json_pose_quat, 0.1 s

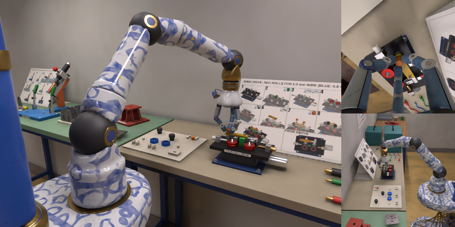R 533 -180 98, 0 1 -100, 50 -87 -1, 16, tips 0 -14 145, 15 8 146, -14 9 146. Base. Camera -300 -450 389, 82 52 -26, 53 -85 -2
{"arm": {"position": [0.533, -0.180, 0.098], "rotation": [0.004, -0.967, -0.256, 0.001], "gripper": 0.016, "thumb": [0.000, -0.014, 0.145], "index": [0.015, 0.008, 0.146], "middle": [-0.014, 0.009, 0.146]}, "base": [0.000, 0.000, 0.000]}

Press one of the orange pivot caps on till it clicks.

{"arm": {"gripper": 0.023, "thumb": [0.000, -0.018, 0.147], "index": [0.017, 0.010, 0.146], "middle": [-0.017, 0.010, 0.147]}}
